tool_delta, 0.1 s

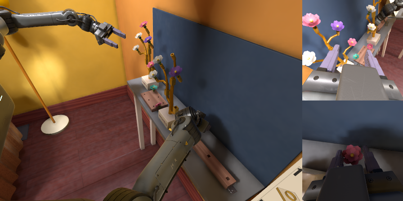R 227 567 508, 52 70 49, 68 0 -73, 50. L -173 289 853, 86 33 -38, -49 41 -77, 65. Base. Camera 616, -2 64 77, 100 3 0

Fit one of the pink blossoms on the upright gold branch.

R500500500500500500497 L500500500
